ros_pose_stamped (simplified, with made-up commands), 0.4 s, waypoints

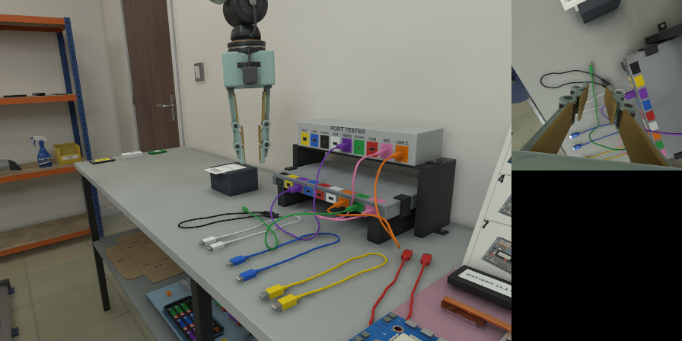R 764 -209 167, 0 -1 -100, 86 -51 1, 36. Camera 268 -917 343, 56 79 -25, 81 -59 -4
pose: {position: {x: 0.7642, y: -0.2090, z: 0.1675}, orientation: {x: 0.868, y: 0.496, z: -0.003, w: 0.006}}
gripper: {position: 0.0360}

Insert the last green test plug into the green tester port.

pose: {position: {x: 0.7565, y: -0.1774, z: 0.1018}, orientation: {x: 0.815, y: 0.579, z: 0.000, w: 0.000}}
